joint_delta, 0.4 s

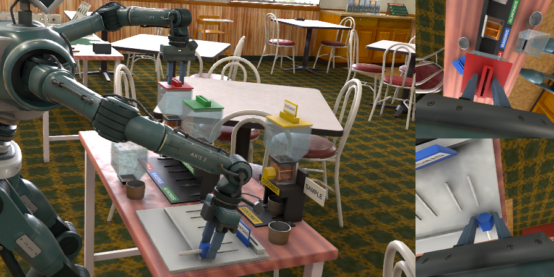R joints 78 69 -102 62 96 -82 -6, 393 -570 27, -26 0 -97, -2 -100 1, 37. L joints 110 15 -95 74 -71 95 -30, 504 40 300, 0 0 -100, -100 -1 0, 31. Torso joints 350. Base. Camera -74 -1553 667, 39 87 -31, 92 -38 8

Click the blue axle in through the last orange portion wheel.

R508506503509496491503473 L505498503495504507498499 B500500500
